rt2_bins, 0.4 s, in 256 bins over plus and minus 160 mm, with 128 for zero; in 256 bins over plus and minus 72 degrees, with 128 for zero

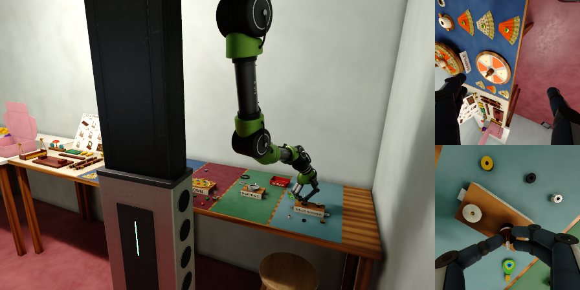R 472 -418 853, 0 0 -100, -59 81 0, 12, tips 0 -15 129, 12 14 130, -12 15 130. L 282 427 1048, 33 34 -88, -94 6 -33, 126, tips 0 75 145, 12 -74 147, -12 -74 147. Base. Camera -689 -454 1441, 89 36 -29, 38 -93 0

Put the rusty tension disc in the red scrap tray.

0 128 128 144 128 128 129 238 128 128 128 128 128 128 128 128 128 128 128 128 128 128 128 0 128 128 128 128 128 128 128 128 128 128 128 128
